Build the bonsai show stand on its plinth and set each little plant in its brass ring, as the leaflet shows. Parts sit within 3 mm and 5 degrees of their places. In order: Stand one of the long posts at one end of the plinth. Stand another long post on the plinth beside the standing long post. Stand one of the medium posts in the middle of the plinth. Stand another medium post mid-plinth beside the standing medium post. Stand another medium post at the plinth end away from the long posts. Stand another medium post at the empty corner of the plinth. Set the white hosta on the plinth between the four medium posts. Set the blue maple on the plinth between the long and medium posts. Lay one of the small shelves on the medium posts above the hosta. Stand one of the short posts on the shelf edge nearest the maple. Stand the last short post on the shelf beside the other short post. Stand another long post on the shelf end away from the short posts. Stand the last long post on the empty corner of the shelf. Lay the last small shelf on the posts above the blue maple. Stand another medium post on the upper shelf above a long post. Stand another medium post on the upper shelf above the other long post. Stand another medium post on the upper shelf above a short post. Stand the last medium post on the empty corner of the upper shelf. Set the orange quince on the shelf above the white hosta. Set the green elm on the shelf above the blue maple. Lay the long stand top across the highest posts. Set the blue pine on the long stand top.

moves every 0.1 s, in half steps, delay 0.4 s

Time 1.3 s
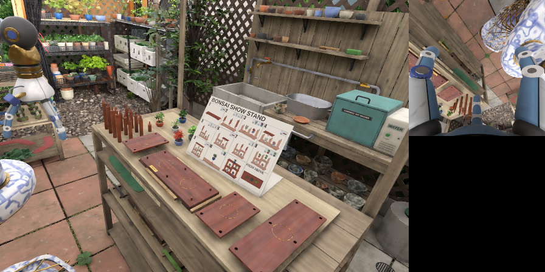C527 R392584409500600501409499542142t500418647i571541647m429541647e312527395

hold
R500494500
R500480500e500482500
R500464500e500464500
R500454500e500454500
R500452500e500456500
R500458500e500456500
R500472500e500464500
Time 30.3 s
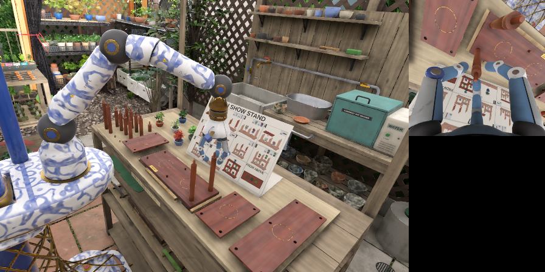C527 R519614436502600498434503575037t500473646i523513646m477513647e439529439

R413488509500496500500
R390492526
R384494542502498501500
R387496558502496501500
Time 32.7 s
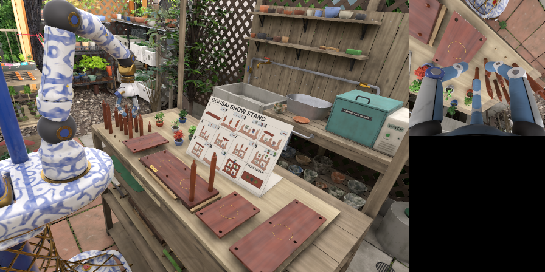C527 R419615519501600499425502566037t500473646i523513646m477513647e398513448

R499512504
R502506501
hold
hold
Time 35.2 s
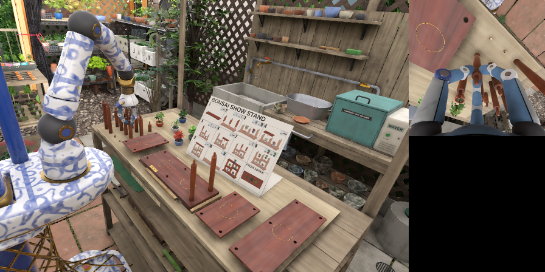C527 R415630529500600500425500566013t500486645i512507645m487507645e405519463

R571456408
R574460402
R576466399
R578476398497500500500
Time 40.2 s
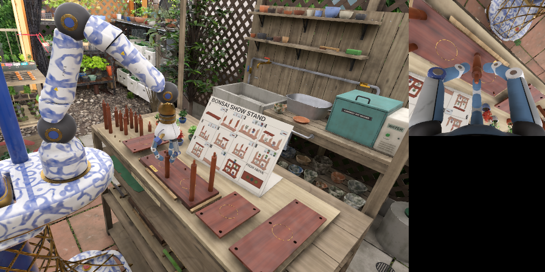C527 R475627450501600500425501566033t500475646i521512646m479512646e411515437

R501474508
R499476520
R497480550
R493482584
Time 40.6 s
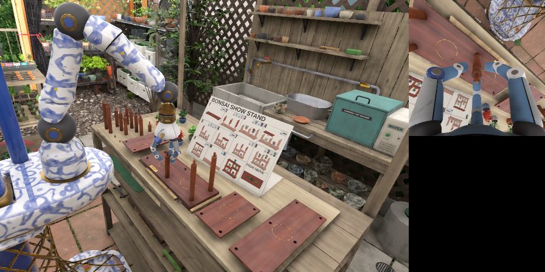C527 R475626450501600500425501566036t500473647i522513647m478513647e410514437

R485486609
R478486621
R465488623
R455490622
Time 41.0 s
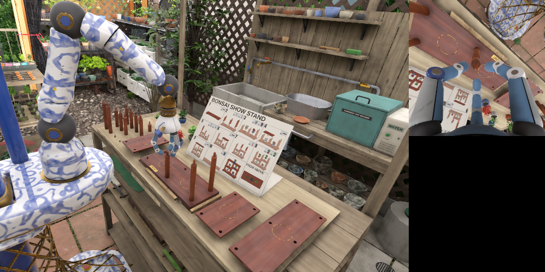C527 R475621457501600500425501566036t500473647i522513647m478513647e409514439

R445492619
R436494614
R427496609
R421498604
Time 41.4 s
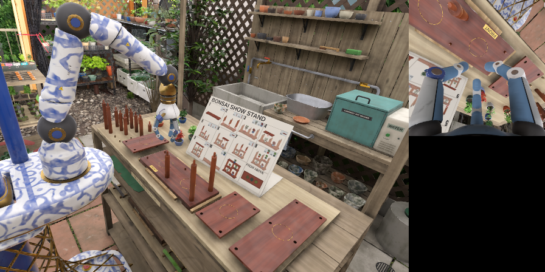C527 R469618482501600499425501566036t500473647i522513647m478513647e409515445

R418500601
R416500600
R416500600504500501500
R418500598e489516549
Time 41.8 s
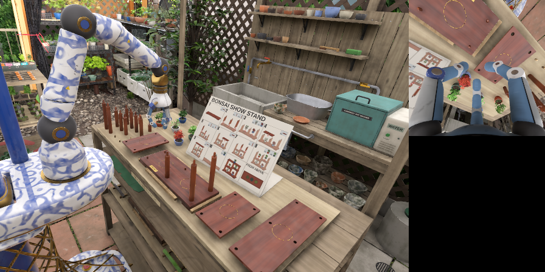C527 R455617505501600499425502566036t500473647i522513647m478513647e408516452

R425502586
R439506571
R461510545
R482516521
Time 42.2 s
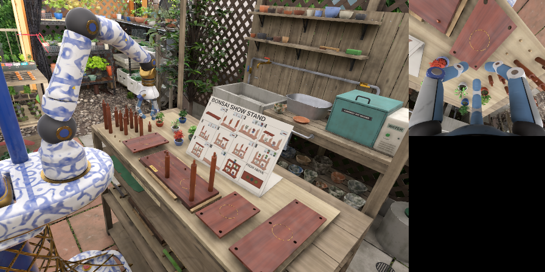C527 R437617526501600499425501566036t500473647i522513647m478513647e407519461

R495516506
R499512502
R500506500
hold
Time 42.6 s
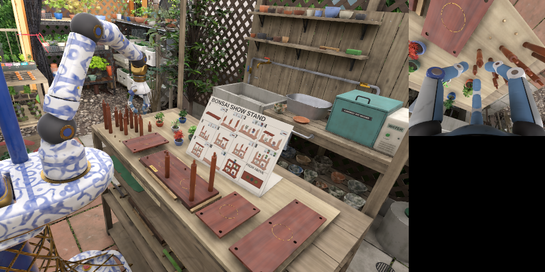C527 R426619539500600499425501566036t500473647i522513647m478513647e406522468

R501500498
hold
R500502500t500501500m501500500
R500510500t500505498i495497498m505497498
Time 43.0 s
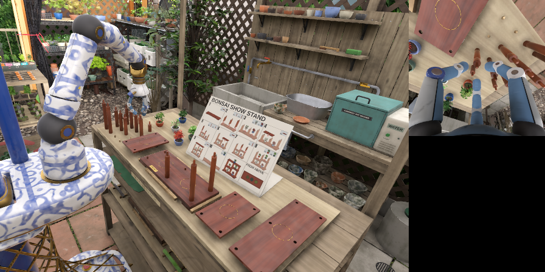C527 R425621539500600500425500566036t500473647i522513647m478513647e406522469

R500520497t500502500i499499500m502499500
R500530497t500503499i497498499m503498499
R498536499t500507498i492496497m508495497
R500536500t500503501i498499501m503499501
R500532500t500507501i495497501m502499501
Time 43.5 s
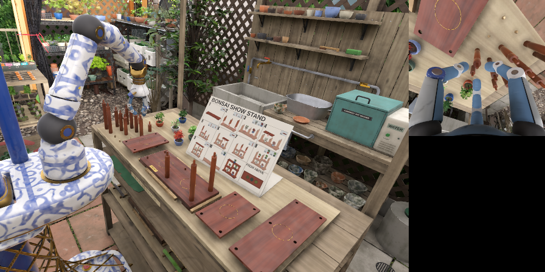C527 R425622539500600500425500566031t500476646i520512646m480512646e407523470

R500524500t500502501i500500502m501500502
R500512500t500505500i497498500m503498500
R500504500t500501500i499499500m502499500
Rt500507497i492495496m507496496
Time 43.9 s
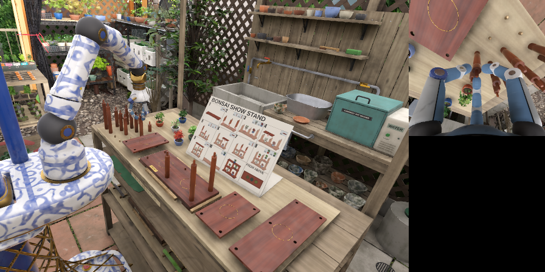C527 R425630539500600500425500566021t500481646i516509645m484509646e408525472

Rt500512494i485491491m515491491
Rt500516492i481489488m519489488
Rt500515492i481489488
R500490500
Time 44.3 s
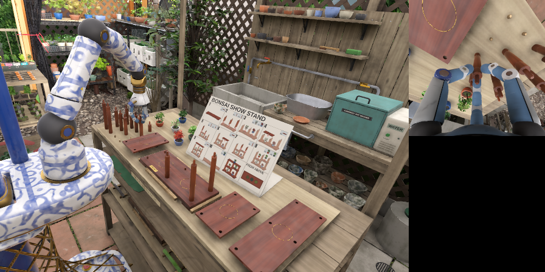C527 R425632539500600500425500566017t500484647i515508646m485509647e408525473

R501480498
R507472492i482489489
R514468483
R533464462
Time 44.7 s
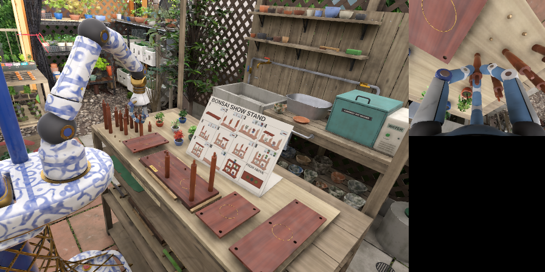C527 R425632539500600500425500566013t500487646i512507645m487507645e408525473

R553458442
R568456424
R577456414
R581460409
